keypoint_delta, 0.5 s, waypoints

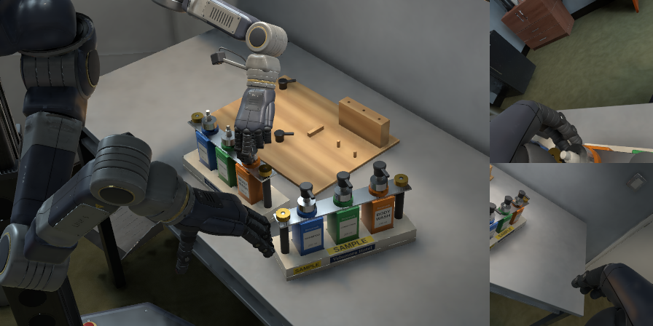R -90 776 762, 0 100 0, 92 0 38, 96, tips 15 -12 123, 21 106 124, 4 106 125, -13 107 122, -28 104 102. L -61 1002 1279, 0 100 0, 31 0 95, 27, tips 14 -25 124, 24 -68 126, 6 -67 125, -10 -41 57, -22 -41 52. Base. Camera 1160, -5 63 78, 100 7 0

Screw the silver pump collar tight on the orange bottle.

R500500500 L499501500528500488469500514t500504500i500496500m500496500r500500500l500500500 B500500500
